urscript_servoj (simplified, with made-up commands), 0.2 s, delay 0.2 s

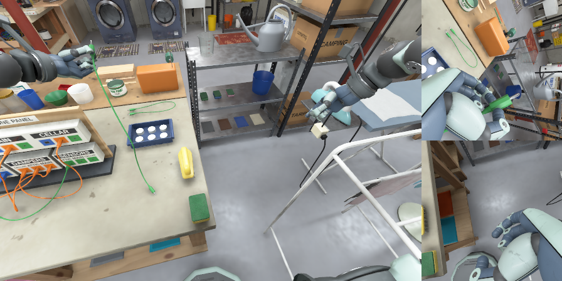R joints 167 43 4 92 34 -60 13, 462 -332 351, -19 80 -57, 59 -37 -72, 20, tips 14 17 91, 14 62 92, 5 37 62, -8 34 55. L joints 127 54 67 82 27 -18 59, 664 224 471, 49 -86 12, -62 -25 74, 4, tips 15 -26 91, 15 -47 92, 5 -38 53, -8 -36 47. Torso joints 825. Base. Head -8 49. Camera 132 -11 676, 65 -10 -75, -15 -99 0
right: servoj([2.9107, 0.7521, 0.0665, 1.6018, 0.5977, -1.0512, 0.2354])
right: rq_move(193)
right: set_thumb([0.014, 0.017, 0.091])
right: set_index([0.014, 0.062, 0.092])
right: set_middle([0.005, 0.037, 0.062])
right: set_ring([-0.008, 0.034, 0.055])
left: servoj([2.2119, 0.9425, 1.1713, 1.4362, 0.4692, -0.3202, 1.0353])
left: rq_move(243)
left: set_thumb([0.015, -0.026, 0.091])
left: set_index([0.015, -0.047, 0.092])
left: set_middle([0.005, -0.038, 0.053])
left: set_ring([-0.008, -0.036, 0.047])
set_torso([0.825])
set_base([0.000, 0.000, 0.0000])
set_head([-0.1465, 0.8495])

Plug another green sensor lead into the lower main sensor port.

right: servoj([2.9186, 0.7530, 0.0641, 1.6074, 0.6003, -1.0507, 0.2349])
right: rq_move(192)
right: set_thumb([0.014, 0.017, 0.090])
right: set_index([0.013, 0.062, 0.092])
right: set_ring([-0.009, 0.034, 0.056])
left: servoj([2.1869, 0.9225, 1.1462, 1.3610, 0.5381, -0.3139, 0.9427])
left: rq_move(255)
left: set_thumb([0.015, -0.030, 0.089])
left: set_index([0.017, -0.042, 0.090])
left: set_ring([-0.008, -0.035, 0.048])
set_base([0.000, 0.000, 0.0002])
